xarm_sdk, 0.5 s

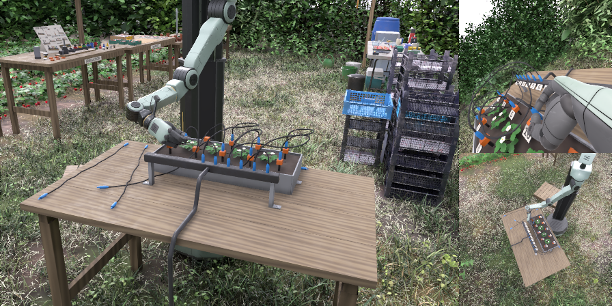R 499 -410 919, 31 83 -46, 93 -36 -2, 0, tips 22 43 127, 25 67 131, 8 54 76, -13 51 68. Base. Camera 1913 -1122 1507, -78 51 -38, 54 84 3
arm.set_servo_cartesian([498.8, -410.4, 918.8, -177.0, -62.7, 66.1])
arm.set_gripper_position(0)
arm.move_thumb(22.2, 43.4, 127.4)
arm.move_index(24.8, 66.6, 130.8)
arm.move_middle(8.3, 53.7, 76.3)
arm.move_ring(-13.4, 51.5, 67.7)
base.move(0.0, 0.0, 0.0)

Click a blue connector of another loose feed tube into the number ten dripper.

arm.set_servo_cartesian([515.2, -378.3, 913.5, -169.2, -66.6, 58.1])
arm.move_thumb(27.1, 64.7, 116.1)
arm.move_index(29.7, 44.1, 114.8)
arm.move_middle(8.3, 53.7, 76.9)
arm.move_ring(-13.7, 51.5, 68.4)
base.move(-0.1, 0.0, 0.0)
